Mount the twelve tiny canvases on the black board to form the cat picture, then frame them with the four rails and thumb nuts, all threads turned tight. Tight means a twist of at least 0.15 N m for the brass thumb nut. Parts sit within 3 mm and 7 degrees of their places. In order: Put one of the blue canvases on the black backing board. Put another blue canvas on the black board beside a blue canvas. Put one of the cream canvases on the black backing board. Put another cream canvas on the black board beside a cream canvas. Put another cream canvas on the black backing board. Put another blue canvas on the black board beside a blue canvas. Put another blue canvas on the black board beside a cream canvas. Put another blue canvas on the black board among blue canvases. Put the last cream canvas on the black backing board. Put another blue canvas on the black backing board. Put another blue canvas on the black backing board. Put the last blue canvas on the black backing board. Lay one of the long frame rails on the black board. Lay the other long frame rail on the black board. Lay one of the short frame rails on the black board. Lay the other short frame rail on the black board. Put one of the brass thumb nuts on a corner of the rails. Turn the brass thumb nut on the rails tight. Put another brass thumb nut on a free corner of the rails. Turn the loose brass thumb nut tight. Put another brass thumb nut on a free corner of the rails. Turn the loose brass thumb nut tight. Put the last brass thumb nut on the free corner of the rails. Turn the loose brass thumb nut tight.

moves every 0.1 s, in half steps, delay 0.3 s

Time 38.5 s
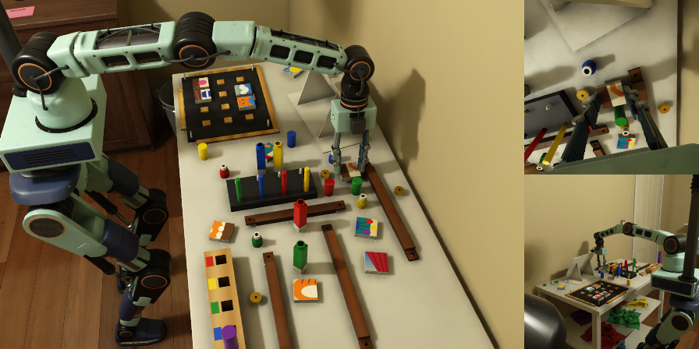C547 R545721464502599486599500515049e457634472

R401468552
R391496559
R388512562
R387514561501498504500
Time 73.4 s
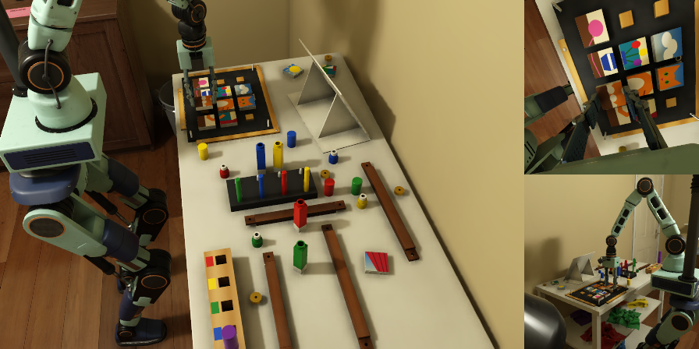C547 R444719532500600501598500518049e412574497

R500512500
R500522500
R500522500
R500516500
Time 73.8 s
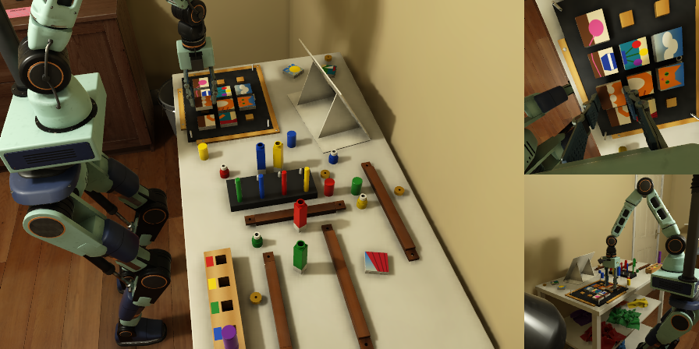C547 R444719532500600501598500518049e413574498

R500512500
R500508500499500499510
R500504500
R500502500
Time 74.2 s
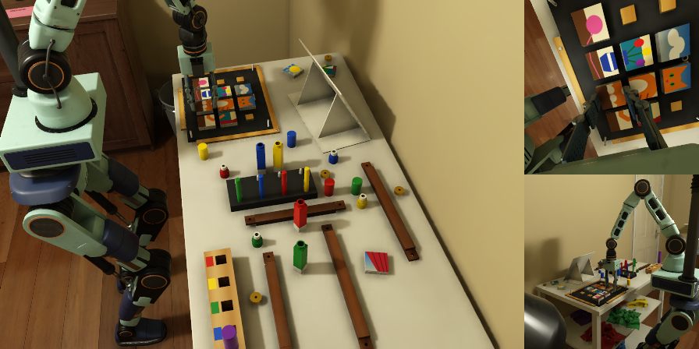C547 R444724532499600501598500518049e415577500

hold
hold
R501500499500500500492
hold
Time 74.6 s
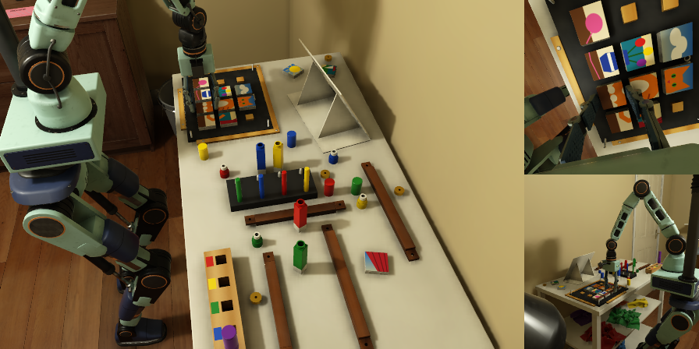C547 R444725532500600500598500518059e416577501

hold
hold
R499482501
R503464497501502501513
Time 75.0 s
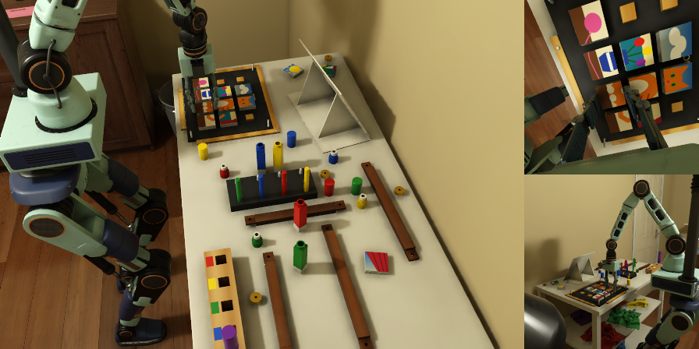C547 R444725532500600500598500518051e416577501

R521458472504510502500
R544462445506520500500
R560464421507530502500
R570462409510536502500
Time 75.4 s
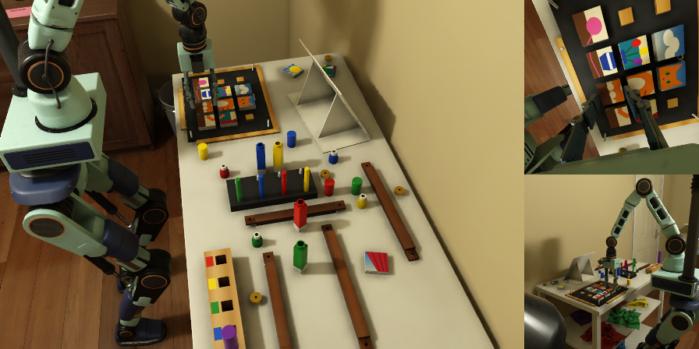C547 R445719531500600501599500517058e414575498

R575460404511538500500
R576460403510538499500
R576460403509538497500e491496459
R575460404509538497500
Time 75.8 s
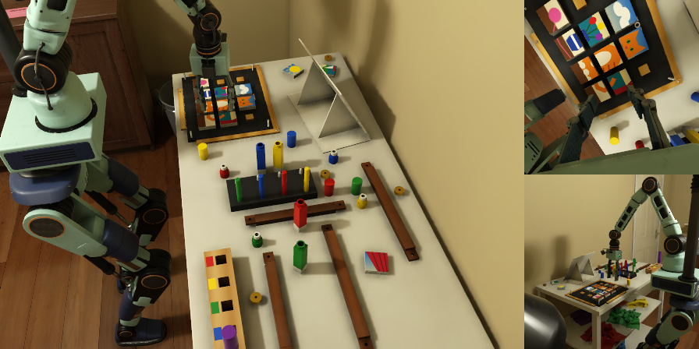C547 R459711514500600508600501493064e412572484

R575460407507538496500
R578462402509538495500
R578476402509538495500
R579488398507540493500
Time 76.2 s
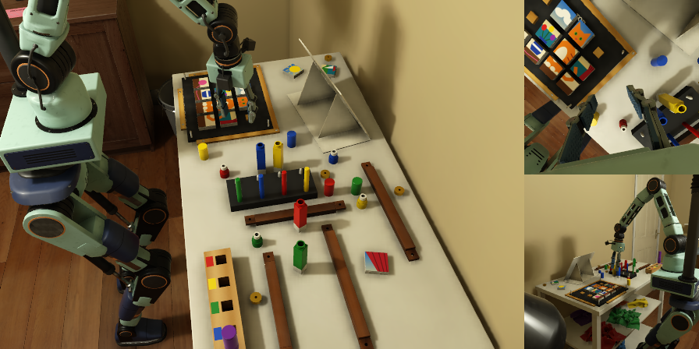C547 R476702492505599515594501465064e410571473

R581496399507540493500
R581498399509540492500
R578500399507540490500
R578498399505540490500
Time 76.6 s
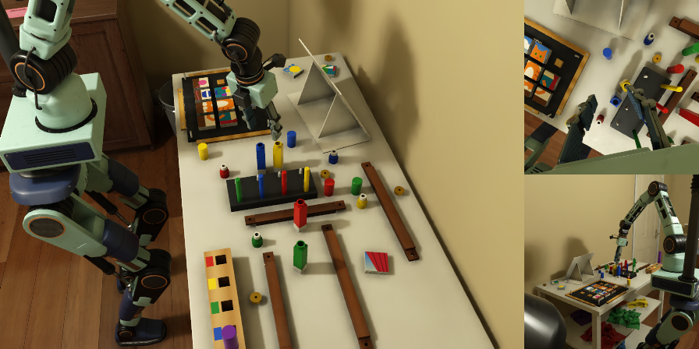C547 R493697470513597519579501439064e414574465

R581498399505540490500
R581502399503540489500
R579516398503540489500
R576532406503538489500
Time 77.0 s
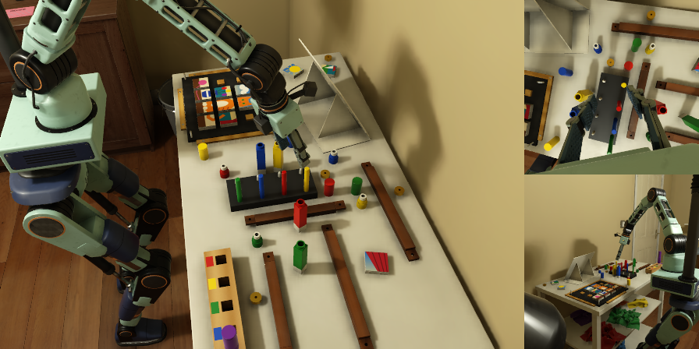C547 R511696448525595518557501418064e421581456

R576544406502538487500
R575548404500538489500
R575548404500538489500
R575548407499536487500
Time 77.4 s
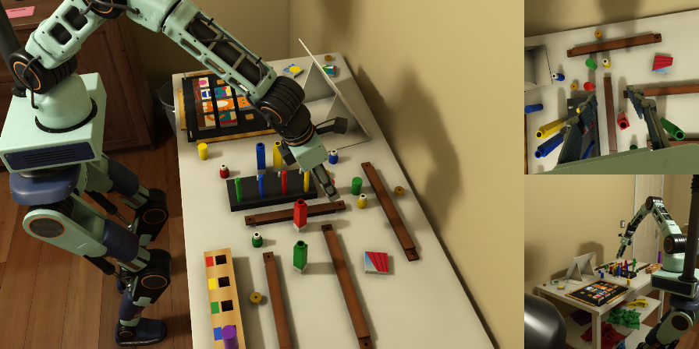C547 R528701426536593513531501405064e430592448

R569544416497534489500
R559540428499530490500
R539536454499520493500
R521530475497510494500
